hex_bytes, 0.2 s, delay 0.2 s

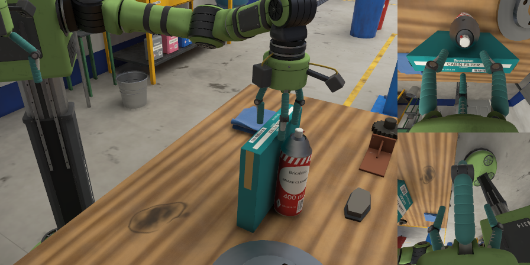R -344 245 574, 0 100 0, -98 0 -20, 102. L 156 361 625, 0 100 0, -6 0 -100, 68. Camera 566, -1 52 86, 100 2 0

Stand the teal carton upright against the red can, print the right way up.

8008008008008008000017477906E87948BD803006
